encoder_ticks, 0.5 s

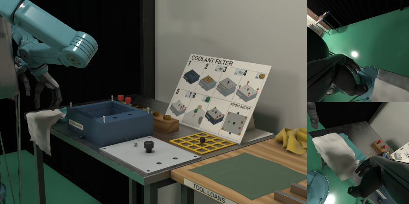R joints 55 39 -106 138 20 -92 100, 231 -116 91, -26 -2 -96, 96 8 -26, 45, tips 15 17 125, 21 77 125, 4 77 125. L joints 67 25 -106 122 76 -89 -112, 222 109 94, 22 -15 -96, 81 -53 27, 46, tips 15 -17 124, 21 -77 125, 4 -77 125. Torso joints 417. Base. Camera -447 -1663 511, 60 76 -24, 79 -62 0
2677,2493,846,3623,2271,1004,3182,45,15,17,125,21,77,125,4,77,125,2814,2330,847,3435,2913,1032,773,46,15,-17,124,21,-77,125,4,-77,125,417,0,0,2048

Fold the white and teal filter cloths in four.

2686,2492,849,3631,2278,999,3174,46,15,17,125,21,77,125,4,77,125,2819,2334,854,3438,2926,1028,776,46,16,-16,124,21,-78,125,4,-78,125,417,0,0,2048
